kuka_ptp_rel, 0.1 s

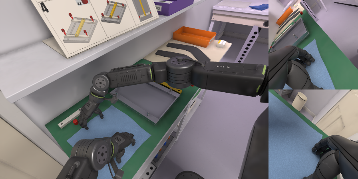R joints 80 -3 -89 39 110 -55 -49, 608 109 12, 0 1 -100, 15 99 1, 65, tips 13 1 105, 18 78 105, 3 78 105, -10 78 102, -24 80 90. L joints 76 58 -91 120 94 -48 -29, 408 112 12, 0 -1 -100, -9 100 -1, 65, tips 13 0 104, 18 -78 105, 3 -78 105, -10 -79 102, -23 -80 90. Torso joints 623. Base. Camera 231 228 522, 50 -53 -69, -76 -65 -6

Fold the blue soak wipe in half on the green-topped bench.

R: PTP_REL {A1 -0.08, A2 -0.09, A3 0.05, A4 -0.22, A5 0.00, A6 -0.04, A7 -0.15}
R: GRIP(64.9)
L: PTP_REL {A1 -0.02, A2 -0.03, A3 0.02, A4 -0.12, A5 0.10, A6 -0.02, A7 -0.11}
L: GRIP(65.1)
